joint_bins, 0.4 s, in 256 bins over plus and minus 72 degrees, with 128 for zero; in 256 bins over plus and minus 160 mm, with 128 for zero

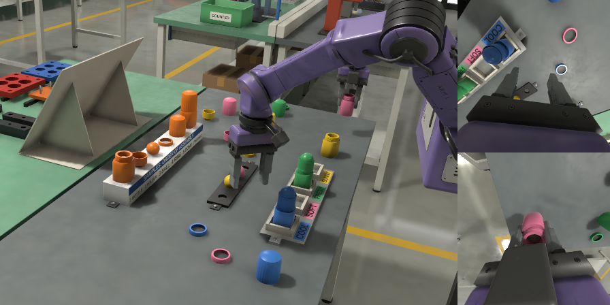R joints 88 112 91 128 -56 -108 -40, 319 -462 108, 0 -1 -100, 100 3 0, 41. L joints 145 28 20 106 -25 -64 -5, 495 241 132, -1 0 -100, 80 60 -1, 60. Torso joints 703. Base. Camera 318 1276 682, 19 -88 -42, -96 -25 9

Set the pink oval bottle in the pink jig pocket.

127 104 134 139 134 123 167 95 103 126 132 96 131 125 114 162 128 128 128 128
